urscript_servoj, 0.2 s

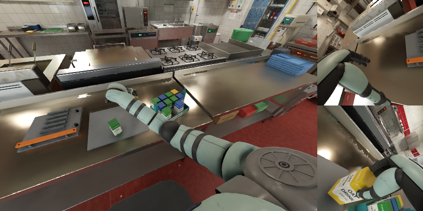R joints 59 -1 -21 66 14 -117 91, 622 -80 121, 9 -26 -96, 88 -44 20, 39, tips 13 17 106, 19 69 107, 2 69 108. L joints 130 113 -112 111 -133 95 -148, 420 504 335, 0 0 -100, -77 -64 0, 81, tips 13 10 103, 18 -89 104, 3 -90 105. Torso joints 296. Base. Head -22 41. Camera 110 -29 567, 65 -28 -71, -37 -93 3
servoj([1.0244, -0.0244, -0.3742, 1.1452, 0.2511, -2.0383, 1.5877]) # right
rq_move(130) # right
set_thumb([0.013, 0.017, 0.106]) # right
set_index([0.019, 0.069, 0.107]) # right
set_middle([0.002, 0.069, 0.108]) # right
servoj([2.2714, 1.9661, -1.9624, 1.9317, -2.3167, 1.6626, -2.5789]) # left
rq_move(0) # left
set_thumb([0.013, 0.010, 0.103]) # left
set_index([0.018, -0.089, 0.104]) # left
set_middle([0.003, -0.090, 0.105]) # left
set_torso([0.296])
set_base([0.000, 0.000, 0.0000])
set_head([-0.3837, 0.7164])

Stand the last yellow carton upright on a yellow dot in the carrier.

servoj([1.0921, -0.0199, -0.3357, 1.1967, 0.3359, -2.1735, 1.5959]) # right
rq_move(178) # right
set_thumb([0.013, 0.030, 0.105]) # right
set_index([0.019, 0.062, 0.107]) # right
set_middle([0.002, 0.064, 0.108]) # right
servoj([2.2714, 1.9680, -1.9625, 1.9331, -2.3172, 1.6624, -2.5790]) # left
set_base([0.000, 0.000, -0.0001])
set_head([-0.3810, 0.7164])
